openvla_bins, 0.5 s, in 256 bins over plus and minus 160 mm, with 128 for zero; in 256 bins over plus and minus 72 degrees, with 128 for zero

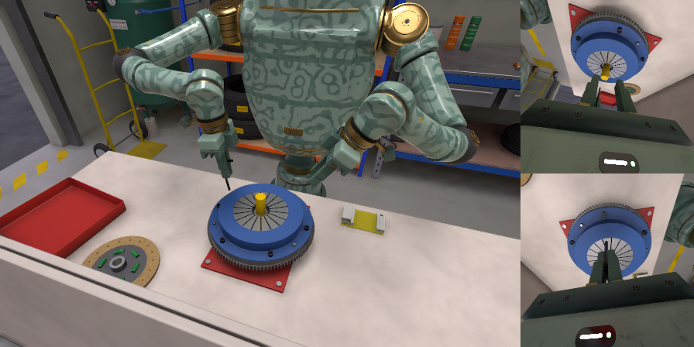R -85 -5 736, 16 82 55, 25 -58 78, 6. L 126 3 658, -48 58 66, -29 61 -74, 30. Base. Camera 642, -1 -80 -60

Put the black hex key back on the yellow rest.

169 121 100 141 204 139 0 100 123 128 127 127 139 69 128 128 128
